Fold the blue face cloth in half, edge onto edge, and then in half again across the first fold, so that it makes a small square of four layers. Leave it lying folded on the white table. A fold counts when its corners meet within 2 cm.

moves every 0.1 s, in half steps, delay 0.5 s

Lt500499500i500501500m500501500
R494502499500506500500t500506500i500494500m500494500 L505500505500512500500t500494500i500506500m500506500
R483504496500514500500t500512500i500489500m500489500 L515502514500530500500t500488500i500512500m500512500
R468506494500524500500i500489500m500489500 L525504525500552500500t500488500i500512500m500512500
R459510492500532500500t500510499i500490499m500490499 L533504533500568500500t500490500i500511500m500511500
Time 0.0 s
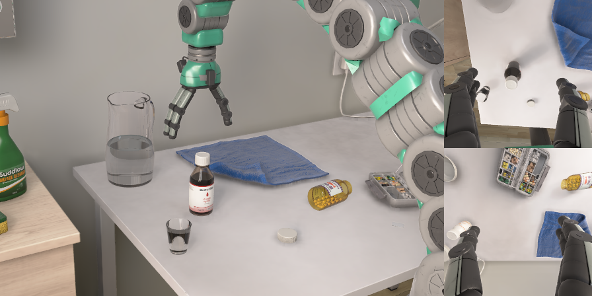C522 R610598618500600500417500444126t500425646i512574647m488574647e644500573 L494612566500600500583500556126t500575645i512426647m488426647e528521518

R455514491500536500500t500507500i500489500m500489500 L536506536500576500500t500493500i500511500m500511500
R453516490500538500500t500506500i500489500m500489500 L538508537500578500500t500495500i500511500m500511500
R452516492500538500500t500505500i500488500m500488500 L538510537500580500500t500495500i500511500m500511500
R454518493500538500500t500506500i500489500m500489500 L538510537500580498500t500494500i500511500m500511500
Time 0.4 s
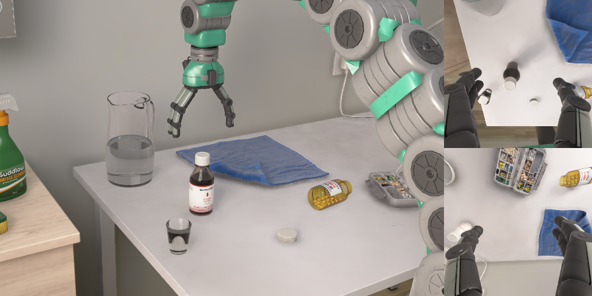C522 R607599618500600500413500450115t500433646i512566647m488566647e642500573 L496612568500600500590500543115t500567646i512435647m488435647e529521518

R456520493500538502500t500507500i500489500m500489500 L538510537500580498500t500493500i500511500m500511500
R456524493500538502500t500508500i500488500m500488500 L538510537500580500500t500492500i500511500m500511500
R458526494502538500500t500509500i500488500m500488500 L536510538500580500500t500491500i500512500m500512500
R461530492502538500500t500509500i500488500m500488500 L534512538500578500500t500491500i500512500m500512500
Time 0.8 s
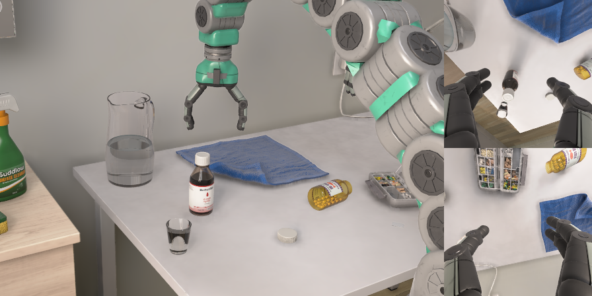C522 R598602616500600500403500474094t500442646i512553647m488553647e634502572 L503613576500600500600500490093t500558646i512448647m488448647e533523523

R463532493500536502500t500509500i500490500m500490500 L534514536500578498500t500491500i500511500m500511500
R465534493500536502500t500508500i500495500m500495500 L536514538502580499500t500492500i500505500m500505500
R468536494500538500500t500511500i500496500m500496500 L533516539502580500500t500490500i500504500m500504500
R470538495500538500500t500512500 L534518538500580500500t500488500
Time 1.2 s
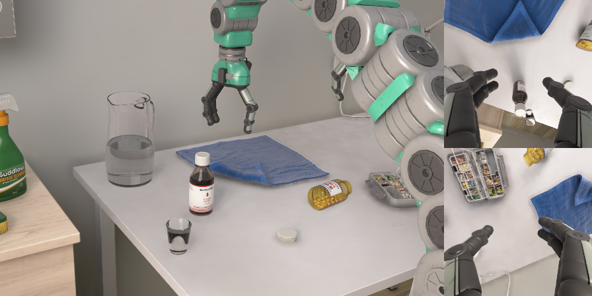C522 R589606614500600500400500502073t500450646i512540647m488540647e625504572 L511615584500600500578500438073t500550646i512460647m488460647e538527529

R472540495500538500500t500504499i500495499m500495499 L534520536500580500500t500496499i500505499m500505499
R474544496501538502500t500511497i500489497m500489497 L530520537500580498500t500489497i500511497m500511497
R478546497501538502500t500502500i500499500m500499500 L530526537500580498500t500498500i500501500m500501500
R483546496500538500500t500502501i500503501m500503501 L527534534500578500500t500498500i500497500m500497500
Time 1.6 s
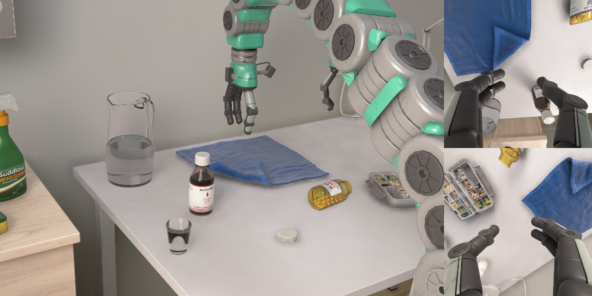C522 R581613613500600500404500528052t500460646i512530647m488530647e616509572 L518618591500600500532500405052t500540646i512471647m488471647e541531534

R484546496500538500500t500499501 L524532535502580500500t500501501i500494501m500494501
R486546498500536500500 L521538530500580498500
R488548499500536502500i500501500m500501500 L518542527500580498500e499552520
R490548498500538502500 L513544524502578500500e503546519
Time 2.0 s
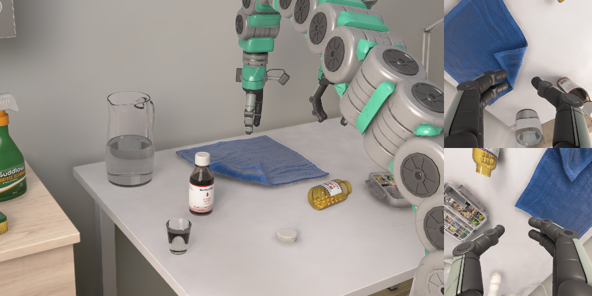C522 R576622612500600500415500553035t500471644i512523645m488523645e609514573 L525622599500600499475499403035t500529645i512477645m488477645e543538540

R495550497500534500500 L511548521502572500500e508538518
R494548499502528500500 L504550517500562500500e500542515
R496544501502520500500 L503548513500542500500
R496538501 L498542508500520500500
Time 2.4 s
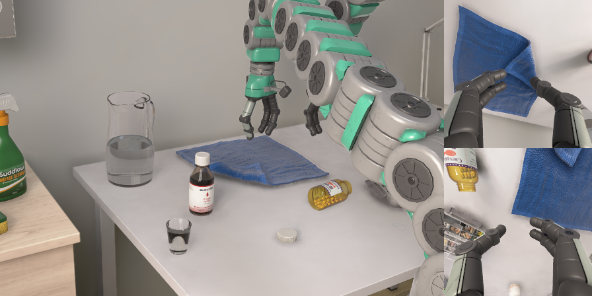C522 R572631612501600500433500574039t500471645i512528647m488528647e604520574 L530630606500600499427500432039t500529645i512473646m488473646e543551545

R498530500 L499532506
R498522500 L499522506
R500512500 L499514504
R500506500
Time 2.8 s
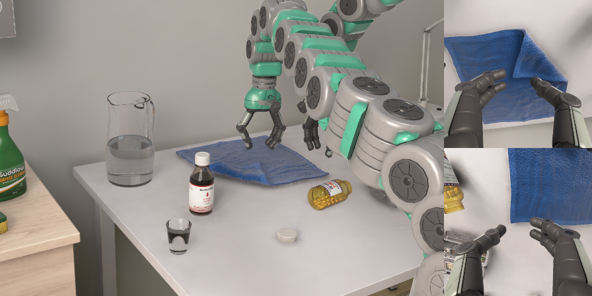C522 R571642611500600500451500587039t500471645i512528647m488528647e600527576 L531639610500600500403500474039t500529645i512472646m488472646e543560549

hold
hold
R500502500 L498502500
R499512498 L492510498500508500500
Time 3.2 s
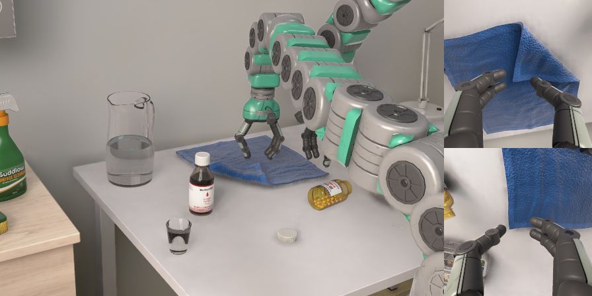C522 R571648611500600500453500588039t500471645i512528647m488528647e598532577 L531646611500600500402500479039t500529645i512472646m488472646e543567550

R497526497 L486522498500514500500
R497534497 L485530500500516500500
R499532498 L489532501500514500500
R500524498 L496524499
R500516498 L500516500
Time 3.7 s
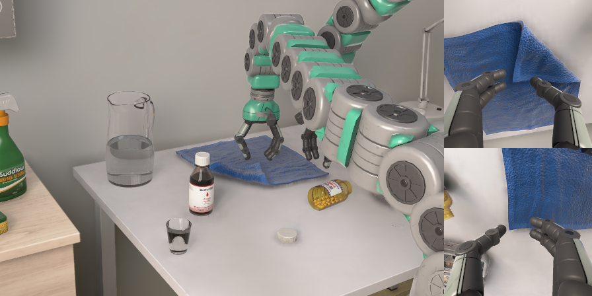C522 R571648611500600500453500588039t500471645i512528647m488528647e598532577 L531646611500600500402500478039t500529645i512472646m488472646e543567550

hold
L500502500
hold
Ri500501500
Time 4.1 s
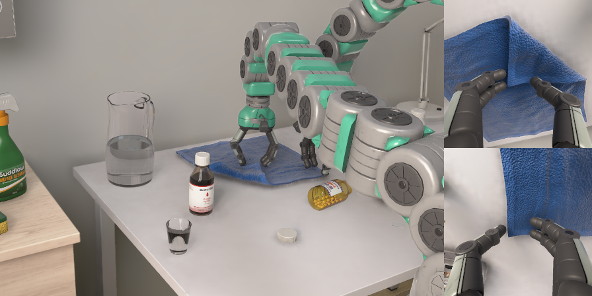C522 R570654610500600500453500588039t500471645i512528647m488528647e596536578 L528652611500600500401500488039t500529645i512472646m488472646e540573550

Rt500502500i500498500m500498500 Lt500497500i500502500m500502500
R500506502t500505500i500496500m500496500 L498502500t500495500i500504500m500504500
R497506503 L496504499
R497504503t500505500i500496500m500496500 L494504500t500495500i500504500m500504500
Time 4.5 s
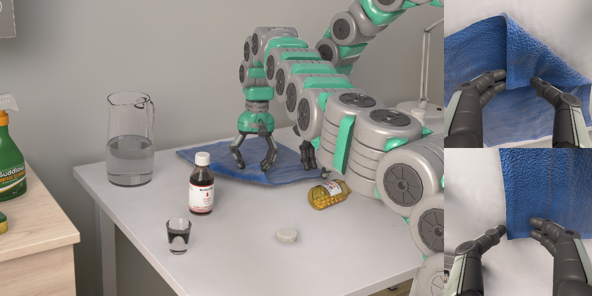C522 R570655610500600501453499588039t500471645i512527646m488527646e596537578 L528654611500600500401500489039t500529645i512472646m488472646e540574550

R499504504t500505500i500496500m500496500 L494502500t500495500i500504500m500504500
R499504506i500496501m500496501 L492500500t500495500i500504500m500504500
R497504505t500505500 L492500498t500495500i500504500m500504500
R497504505t500505500i500497501m500497501 L494500499t500495500i500504500m500504500
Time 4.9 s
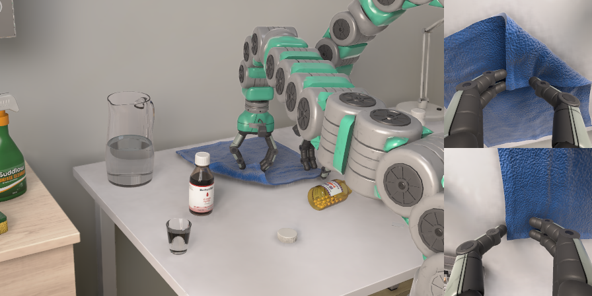C522 R570656611500600501453499588034t500474645i512525646m488525646e596537578 L528654611500600500401500489034t500526645i512475646m488475646e540574550

R497504505i500496500m500496500 L494500499t500495500i500504500m500504500
R497504505t500505500i500496501m500496501 L492502500t500495500i500504500m500504500
R499504504t500505500i500497501m500497501 L492502500t500495500i500504500m500504500
R499504504i500497501m500497501 L494500499t500495500i500504500m500504500
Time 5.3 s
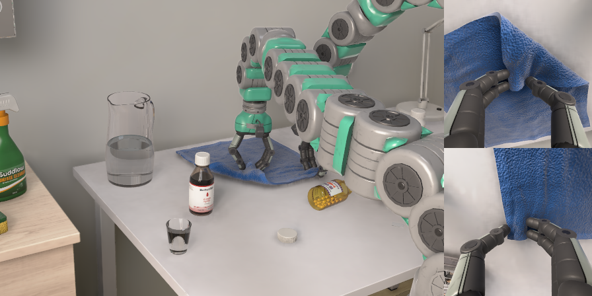C522 R569656612500600501453499588024t500479645i512521646m488521646e595538579 L526654611500600500401500489024t500520645i512479646m488479646e539574550

R497504503t500505500i500496501m500497501 L494500499t500495500i500504500m500504500
Rt500505500i500496501m500496501 Lt500495500i500504500m500504500
Rt500505500i500496501m500497501 L498502500t500495500i500504500m500504500
Rt500505500i500496500m500496500 Lt500495500i500504500m500504500
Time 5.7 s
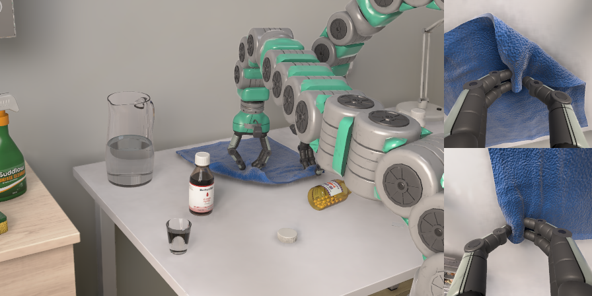C522 R568655613500600501453499588012t500486645i512514646m488514646e595538580 L525654611500600500401500489013t500514645i512484646m488484646e538575550

Rt500506500i500495500m500495500 L500500500t500494500i500505500m500505500
R500500500t500502500i500494500m500494500 L498494501t500494500i500505500m500505500e501492502
R499492504t500501499i500499500m500497500 L497486505t500498499i500506500m500506500e504488507
R496478509t500514494i500490496m500490496 L495472513i500507499m500508499e507490512
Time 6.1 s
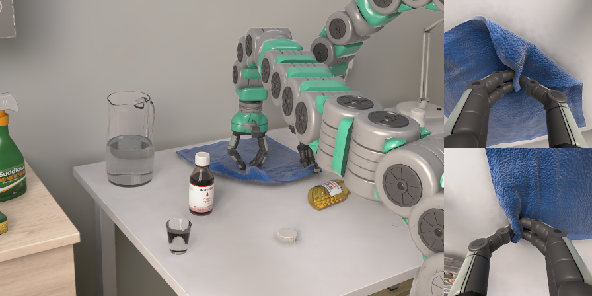C522 R568655614500600501453499588003t500490646i512510647m488511647e595539581 L524654611500600500401500489005t500509646i512487646m488487647e538575550

R492464515t500525487i500483491m500483491 L493462519i500508499m500509499e512500519
R491462518t500532481i500477488m500478488 L489462518t500497498i500508498m500509498e513514522
R492468516 L492470515500500500500i500508498m500509498e517524521
R493476513t500529482 L494482507t500487495i500509496m500510496e520524518
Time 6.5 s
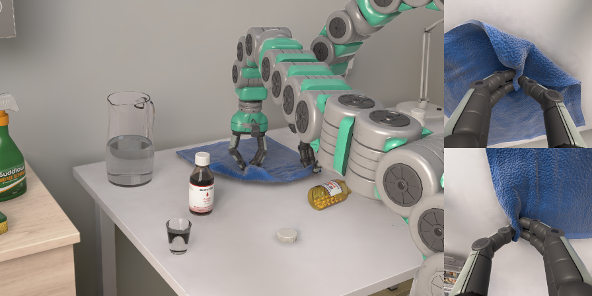C522 R568654615500600500453500588002t500489647i512509648m488509648e595538581 L524653611500600500401500489003t500508647i512489648m488488648e538574551

R496488507 Lt500477488i500516492m500517491e516514510
L500496502t500468481i500522487m500523486
Lt500468481i500523487m500524486
hold
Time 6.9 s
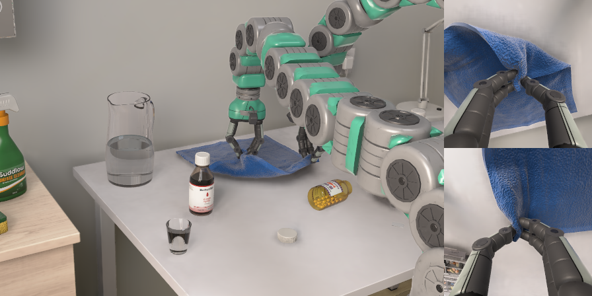C522 R566648618500600500453500588000t500493646i512508647m488508647e596535581 L522645614500600500401500489002t500512647i512493648m488493648e541576554

R500500500
hold
hold
R500494502 L494496500501492502500e501468496
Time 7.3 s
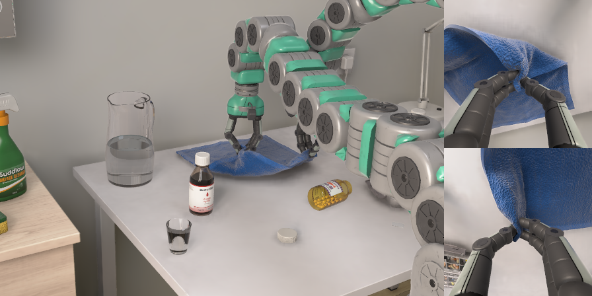C522 R566646619500600500453500588000t500493646i512508647m488508647e596535582 L522644615500600500401500489000t500510647i512494647m488494647e543577556

R497488505501498502500 L493492496503484503500
R496486507503498503500 L492488492503482503500
R497486505503498503500 L493490488504482501500e492448482
R495480511505500503500 L487488484505472503500e486448476
R491470518509498506500 L479478478509454504500e485432463
R487462526510498509500 L474470473511442505500e492422459
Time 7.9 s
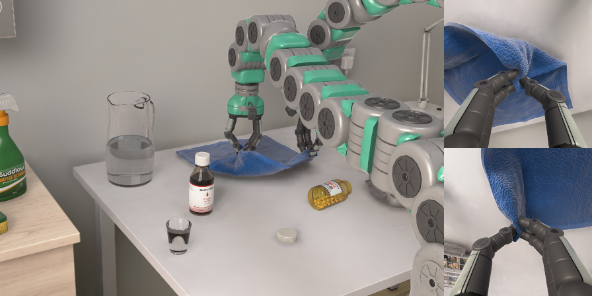C522 R565645619500600500453500588000t500493646i512508647m488508647e596534582 L521644615499600501401499486000t500510647i512494647m488494647e543575556

R483460533510498511500 L467468469514434503500
R480464538512498511500 L463466474517430504500
R477472544512496509500 L455464482520428503500
R474478547514496510500 L451472492520428501500
